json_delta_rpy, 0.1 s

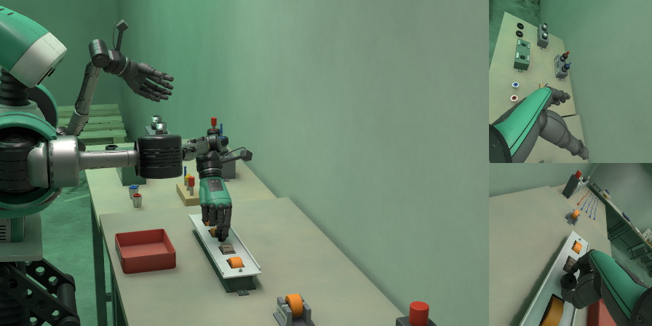R 503 -24 72, 0 0 -100, 0 -100 0, 15, tips 15 26 124, 15 69 125, 6 43 69, -10 40 61, -21 40 56. L 444 362 375, 90 -29 -34, -12 -89 43, 96, tips 15 12 123, 21 -106 124, 4 -106 125, -13 -107 122, -28 -104 102. Base. Camera 89 -1733 796, 25 92 -30, 96 -26 1

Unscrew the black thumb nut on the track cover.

{"right": {"rotation": {"roll": 0.0, "pitch": 0.0, "yaw": 11.4}, "grip": 0.00, "middle": {"middle_x": 0.1, "middle_y": 0.1, "middle_z": -1.9}, "ring": {"ring_x": 0.0, "ring_y": 0.0, "ring_z": -1.8}}}
